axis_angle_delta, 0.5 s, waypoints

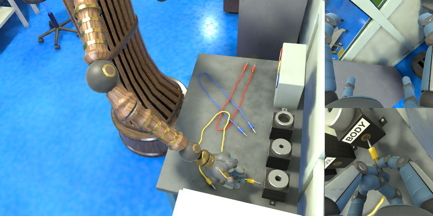R 800 -557 60, 67 17 -72, -70 -18 -70, 0, tips 0 18 151, 10 -1 175, 0 -24 111, -10 0 175. L 576 480 399, 83 5 -56, 5 -100 -1, 195, tips 0 110 179, 110 0 179, 0 -110 179, -110 0 179. Camera 886 -1081 1282, -36 49 -80, 90 41 -15

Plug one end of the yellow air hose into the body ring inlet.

right position: 1.5 0.1 0.0; rotation: -0.25 0.23 0.94 0.9; gripper: 0.0; thumb: 0.0 0.6 -0.7; index: -1.7 0.1 -1.1; middle: 0.0 -0.2 0.2; ring: 1.7 0.0 -1.1
left position: 0.0 -0.1 0.0; rotation: -0.37 -0.91 -0.19 0.1
